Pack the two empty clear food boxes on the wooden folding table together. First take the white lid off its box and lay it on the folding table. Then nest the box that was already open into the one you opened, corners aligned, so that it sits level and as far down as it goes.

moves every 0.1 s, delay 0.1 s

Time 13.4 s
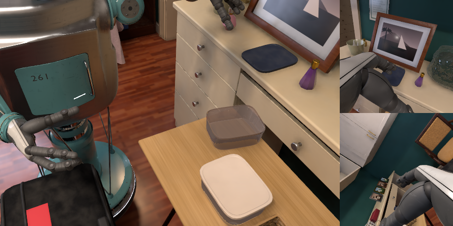C543 R453613356598487516518510402096t515488623i521606624m504606625e341656372 L542591438569566470463496407096t515512623i521394624m504394625e506538495

hold
L500501500
L500504500499500503500
L500508499497499506500
L499514498495498510500e505505503
L498520496492497515500e507507504
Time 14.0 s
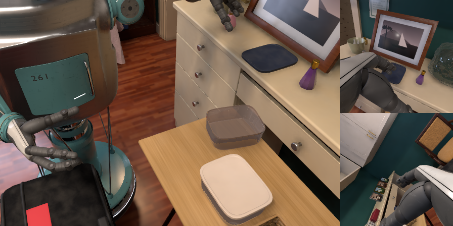C543 R453613356598487517518510402096t515488623i521606624m504606625e341656372 L542593438565569469465491407096t515512623i521394624m504394625e508540496

L496524493489496519500e511510506
L494527490487496523500e514514507
L490529486485495527500e515517508
L487529481481493530500e517520509
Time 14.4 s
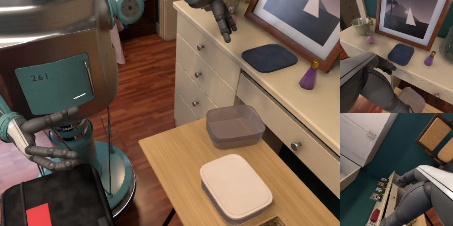C543 R453613356598487517518510402096t515488623i521606624m504606625e341656372 L539605434545580459477467409096t515512623i521394624m504394625e513545499

L485526475478491533500e519523509
L484520469475490535500e521526509
L485514462472488537500e522530508
L489506456469484539500e522534507
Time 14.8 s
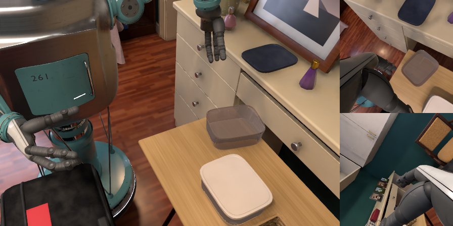C543 R453613356598487517518510402096t515488623i521606624m504606625e341656372 L531614422512576436514435425096t515512623i521394624m504394625e522556502

L497497452468480540500e522538506
L509489450468476541500e521541504
L524486451468472542500e520543501
L542487454469467543500e519547499
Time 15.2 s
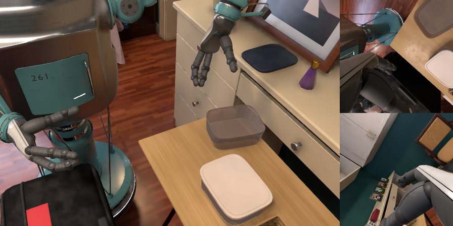C543 R453613356598487517518510402096t515488623i521606624m504606625e341656372 L530612403500547412565433464096t515512623i521394624m504394625e529568503

L559495460472463543500e518549495
L570505467477461543500e515548492
L566504475481463542500e511539490
L551491482483469539500
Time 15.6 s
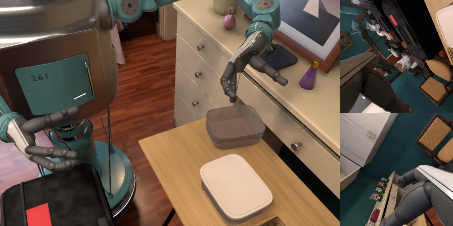C543 R453613356598487517518510402096t515488623i521606624m504606625e341656372 L558609384534518408594494534096t515512623i521394624m504394625e537592500

L538479487485474536500
L532478490487478536500
L530485493489480538500
L526494496492482540500
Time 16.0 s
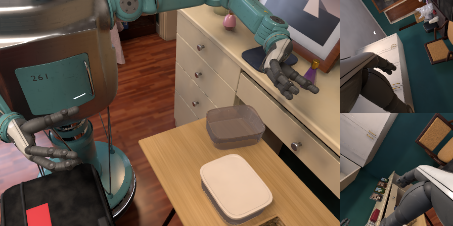C543 R453613356598487516518510402096t515488623i521606624m504606625e341656372 L575603379555527421563550560096t515512623i521394624m504394625e539599498

L520502497495485541500
L515511497497487542500
L513525497502487542500e503518489
L512537498508488540500e503522486
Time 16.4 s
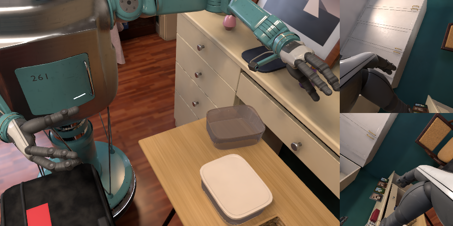C543 R453613356598487516518510402096t515488623i521606624m504606625e341656372 L583607378546555431508575565096t515512623i521394624m504394625e540604494

L506545499513490536500e502523485
L499545501515492533500e502520483
L495541504515493531500e501518483
L495534506514494529500e501515482
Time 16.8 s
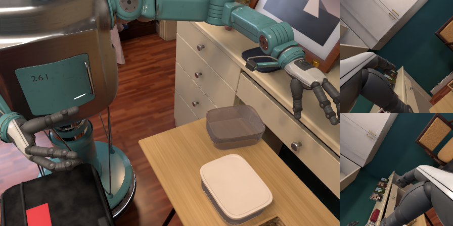C543 R453613356598487516518510402096t515488623i521606624m504606625e341656372 L583627379517584449463553576096t515512623i521394624m504394625e541613487

L495527507513494528500e501512481
L492523507513495527500e501510480
L488518507513497525500e501508480
L484514506512499523500e501506480
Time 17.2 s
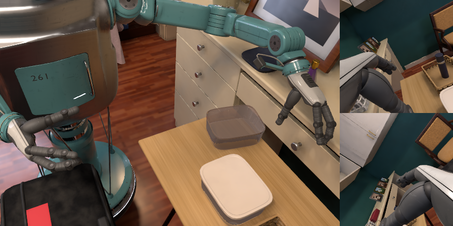C543 R453613356598487516518510402096t515488623i521606624m504606625e341656372 L579638383483593467442518579096t515512623i521394624m504394625e541617479

L482510505511501521500e500505481
L481506504510502520500e500503482
L480503504509503518500e500502484
L481501504508503516500e500502485
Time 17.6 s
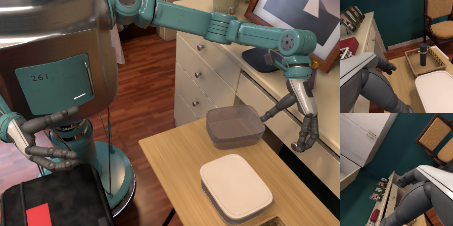C543 R453613356598487516518510402096t515488623i521606624m504606625e341656372 L570642385454587481442487580096t515512623i521394624m504394625e541619471

L483499504507503514500e499501487
L485498504506503511500e500500488
L487497503505504509500
L490498502504503507500
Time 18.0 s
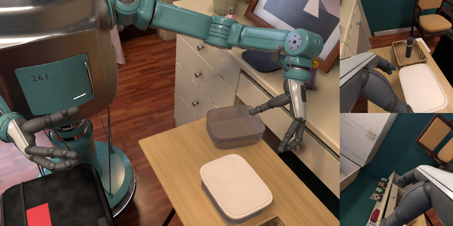C543 R453613356598487517518510402096t515488623i521606624m504606625e341656372 L562641387438578492450469581096t515512623i521394624m504394625e541619467

L493498501502502505500
L495499501501501503500
L498500501501501502500
hold
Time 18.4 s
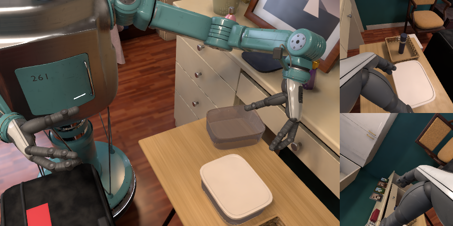C543 R453613356598487516518510402096t515488623i521606624m504606625e341656372 L559640388433574496455463581096t515512623i521394624m504394625e541619465

hold
hold
R506503500503500502500t500504501i500497501m500496500 L501501500t500497501i500503501m500504500
R512506500508500505500t500509501i500491501m500491500 L501502499t500491501i500509501m500510500
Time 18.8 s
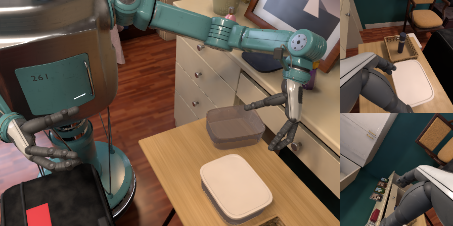C543 R454613356598487516518510402096t515488623i521606624m504606625e342656371 L559640388432573497455462581096t515512623i521394624m504394625e541619465

R519509501512499507500t500511501i500489501m500488500 L502503499t500488501i500511501m500512500
R523511501514499509500t500513500i500488500m500488500 L502503499t500488500i500512500m500512500
R525512501515499510500t500512500i500489500m500488500 L502503499t500489500i500511500m500512500
R526513501516499510500t500512500i500489500m500488500e533492489 L502503499t500488500i500511500m500512500
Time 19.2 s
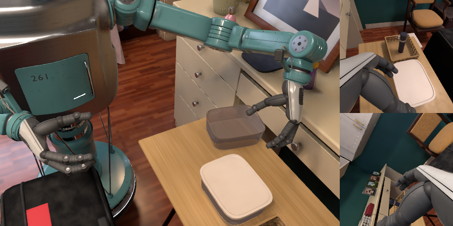C543 R461616356599493516517526405078t515500624i521593626m504594625e350655368 L560641388432573497455462581078t515500624i521407626m504406625e541619464

R526512501516499510500t500513500i500489500m500488500e533491490 L502504498t500487500i500511500m500512500
R526512501516499510500t500512500i500489500m500488500e533490492 L503504498t500499500i500499500m499500500
R527513501516499510500t500503500i500498500m500499500 L503505498t500491499i500505499m500502499
R527513501516499510500t501513498i500492499m500496499 L503505499t499500500i500503500m500503500
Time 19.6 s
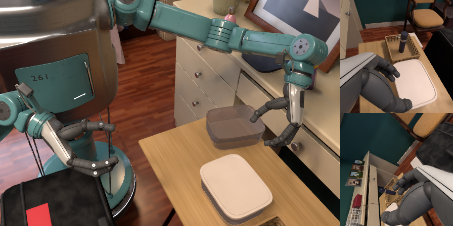C543 R472622356598503517513550415048t515516624i521579626m504579625e364652364 L561643387432573497455462581054t515487625i521418626m504419625e540619463

R526512500516499511500t500501500i500496500m500497500 L503505499t500496500i500505500
R526512500516499511500t500505499i500494499 L503505499t500501500i500501500m500501500
R526512500516499510500t501514497i500488498m500492499 L503505498t501487498i500508499m500503499
R526513501516500510500t500498500i500501500m500499500 L503505498t500499500i500502500m500502500
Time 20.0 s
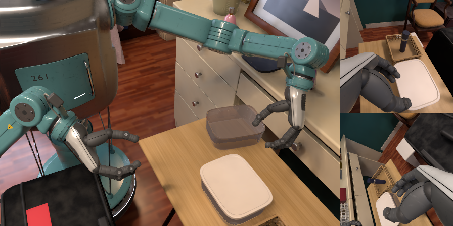C543 R485629357597515521504573432035t515523624i521572625m504574625e382647364 L562645387432573497455462581048t515484624i521422625m504421625e540620462

R526513500516500510500e529484501 L503504499t500495500i500504500m500503500
R527512500516499510500t499491502e528482500 L503504499500499500500t500504501i500498501m500500501
R527512500516499510500e526477497 L502504499i500498500
R527513500516499510500e523471494 L502504499t500503500
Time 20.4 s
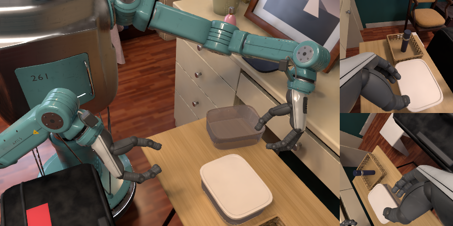C543 R495634357594522526494586449037t515521624i521573625m504573625e391641364 L563647386432573496455462581040t515480624i521426625m504424625e540620461

R526513500516499510500e522467494 L502503499
R526513500516499510500e524466498 L502503499
R525512499515500510500e527467503
R523511499513500509500e528469509 L501502499
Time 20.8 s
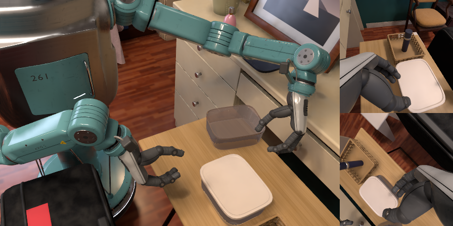C543 R507641357589529535480594473039t515520625i521574625m504574625e405625363 L564649386432573496455462581044t515483624i521424625m504423626e540620460

R518509500510500506500e524474511 L501502499
R511506499507500504500e518480509
R505504499504500503500 L501501500
hold
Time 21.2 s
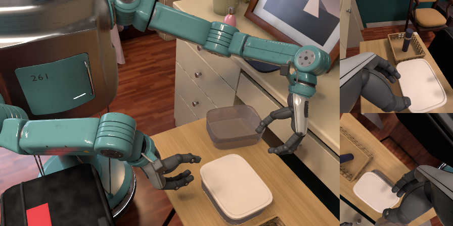C543 R514644357586531540472595487039t515520625i521574625m504574625e413616367 L564649385432573496455462581044t515483624i521424625m504423626e540620459

hold
hold
hold
R500506499e502512502 L500506499e499510498
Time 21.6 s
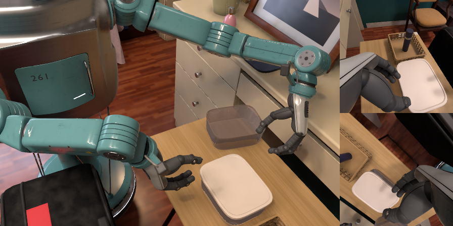C543 R514644358586531540472595487039t515520625i521574625m504574625e413616367 L565649385432573496455462581044t515483624i521424625m504423626e540620459

R500516499e504528503 L500516499e499523495
R501525499e506539504 L500525499e500531495
R501527499e506541504 L501527499501500500500e500532497
R501524501e506538504 L500524500e501530498
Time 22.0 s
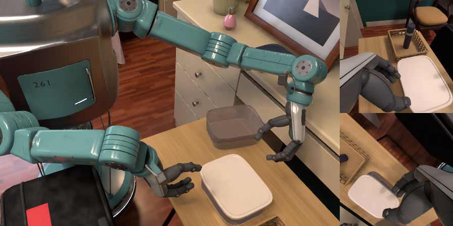C543 R514652357586531540471595487039t515520625i521574625m504574625e414626368 L565657385432574496455462581044t515483624i521424625m504423626e539628458

R500520501e506535503 L499520501e502528499
R500517501e507534504 L500517501e502527499
R500510500e509532505 L500510501499500500500e503525499
R500503501e508519507 Le502515499
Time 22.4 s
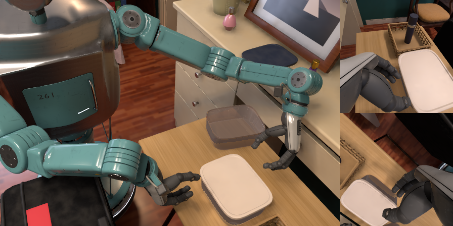C543 R514660357586531540471595487039t515520625i521574625m504574625e417642370 L565666385432574496454462580044t515483624i521424625m504423626e540641457

Re504505505 L500499501
hold
L499501500
hold
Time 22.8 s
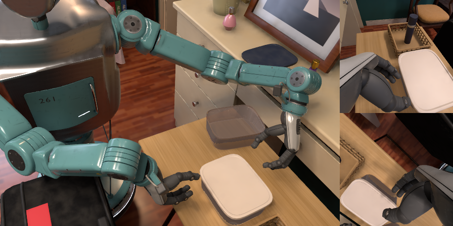C543 R514660358586531540472595487039t515520625i521574625m504574625e419646372 L565665386433574496454463581044t515483624i521424625m504423626e540645457

R501503500 L500504499
R502509502e497502498 L499512500
R504517502500500499500e497504497 L499522500
R504519502e495504495 L499527500
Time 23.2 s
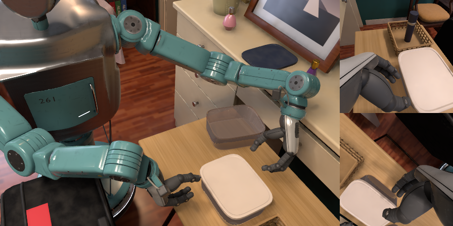C543 R515663358586531540472595487039t515520625i521574625m504574625e418646371 L564669385432574496455463581044t515483624i521424625m504423626e540645457

R504517502e496502495 L498529499500501500500
R503515501e496500496 L498529499
R502515501e497500496 L497526499500499501500
R502515501e497500496 L493516497498498504500
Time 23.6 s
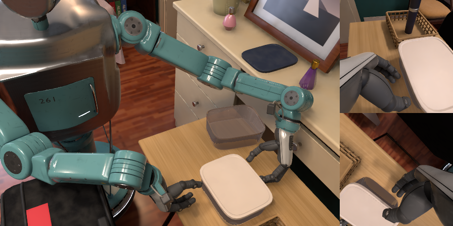C543 R517671359587530540472595487039t515520625i521574625m504574625e416647369 L563682385432573496455462581044t515483624i521424625m504423626e537651458

R503514501e498499496 L489508496496497507500
R504510501e500497498 L488503495495496508500
R504505503e502496499 L488501495495496509500
R505502503e503494500 L488501495495496509500
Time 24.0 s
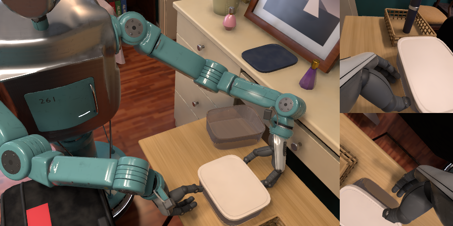C543 R518675359587530540472595487039t515520625i521574625m504574625e416646368 L558684383424564488455462581044t515483624i521424625m504423626e535655460

R505501503e504494500 L488501495496496508500
R507500504e506492502 L488501495497497506500
R509500505e508490504 L488501495497498504500
R511500505e511488506 L489501495
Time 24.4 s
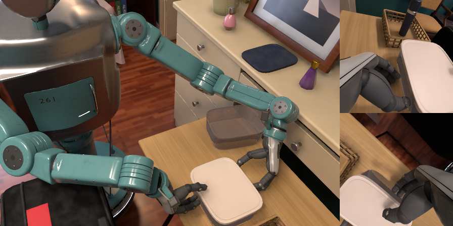C543 R521676361587531540472595487039t515520625i521574625m504574625e417644369 L554684381420557482455462581044t515483624i521424625m504423626e533658461

R513499507e512488507 L487501494
R512498508m500501502
R511498509 Li504502501
Rm500501503
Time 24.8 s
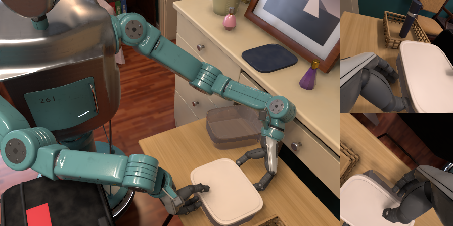C543 R522676360586533539470594486039t515520625i521575625m504573623e420640369 L553683380421557479452463580045t513482624i518422625m504423626e532659462

Lt503501501
Rm500502504 L488503495500503503500i505503501
Ri500499501 L489503495502503504500i505504501
R510499509 L489502494505504504500t504501500i505504501
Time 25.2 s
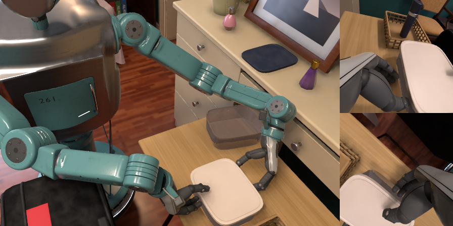C543 R522676360586534539469594486039t515520625i521574625m504573624e420640369 L553683380420557479452461579045t513482625i519422625m504423626e533659462

R510500509i500498501m501502505e504497503 L489501494508504506500
Ri500498500e503497502 L488501494510504507500t505501500i505505501
R511501509 L488502493509504507500
Rm500504505 L488503493507504506500i505506500
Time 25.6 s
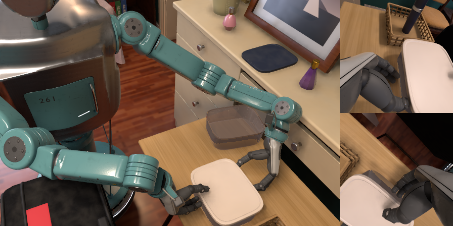C543 R521676360586534539469594486038t515520625i521573626m504572624e420639368 L554683380418555485454451574046t513483624i520421626m504423626e534656458

R511500510e504498504 L487503494505504506500t506500501i504507500
Rm500504504e504497503 L487502495504504505500
Ri500501500m500504504 Lt507499500
Rm500504504 L486502495i503507500
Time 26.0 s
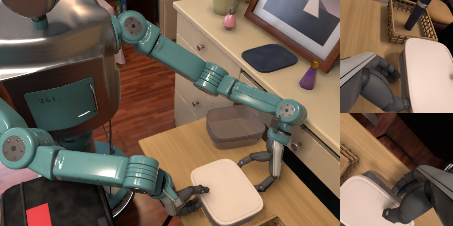C543 R521677360586534539469594486039t515520625i521573626m504574625e419638368 L554682379416553489456444570046t513484625i522422626m504423626e535654454

Lt508499500
Rm500502503 Lt508499500i503508500
hold
R511499511i500500499m500500502 L487502495502504504500t509499500i502509499
Rm500498502 L487501495503504505500
R511500511m500497502 L487501494504504505500
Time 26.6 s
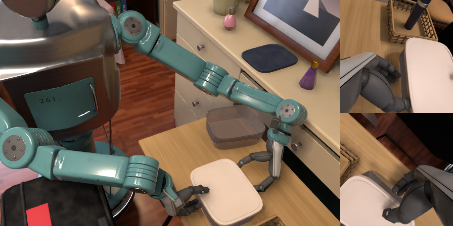C543 R522677360586534539469594486042t515520625i521574625m504579626e420638368 L554682379415552490456442569046t514484624i522423625m504423626e535653453

R511500511m500495502e504498503 L487501494505504505500t509498500
R511500511m500494501e503497502 L488502495505504505500t508497500i501507500
Ri501499500m500494501e504499504 L488502495504504505500i501506500
R511499511i500500501m500494501 Lt508497500
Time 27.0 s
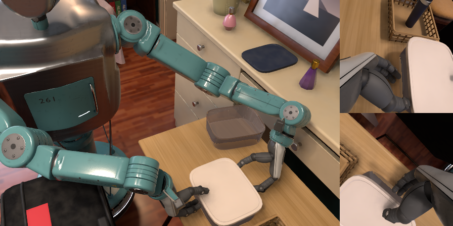C543 R521678360585535539468594486041t515520625i521574625m504577626e419637367 L554682379413550493459437565045t515484624i522426625m504423626e536651450

Rm500494502 Lt508497500i501504501
Rm501493502 Li501503501
Ri500499500m501493501 Li501502501
Rm501492501 L487502496501503503500
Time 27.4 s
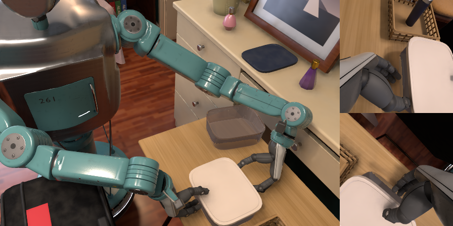C543 R521678360585535539468594486041t515520625i521574626m504577626e419637367 L554682379413549494459436565043t515483625i522427625m504423626e536651449

Rm500491501 L488502495502503503500t508497499i501501500
R511498511i500499500m500491501 L488501495504503504500i501500500
R511499511e504498504 L488501494505503505500
R511499511e504498503 L488501494505503505500i501500501
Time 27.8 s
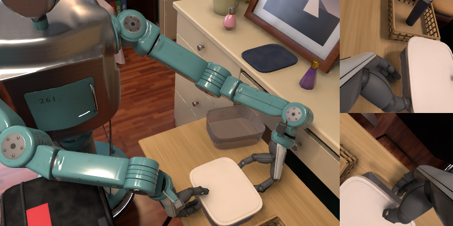C543 R521678359585535539469594486040t515520625i521574626m504575625e419637367 L554681379412548495460434563043t515482624i521426625m504423626e536650448

hold
Li501500501
Ri500501500 L488502495t510500501
R512498512m501496502 Li502500501
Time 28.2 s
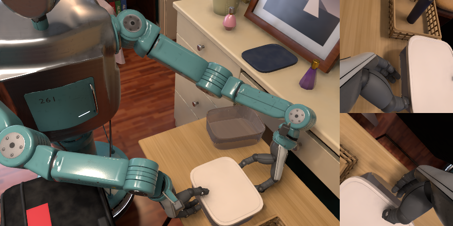C543 R521679359585534539469594486040t515518625i521573626m504572625e419636366 L554681379411546498462430561042t514481623i521425625m504423626e536648446

Rt500502500
Rt500503499m501497502 Lt511501501i502499501
Rm500497502
Rm500497502 Lt511502500
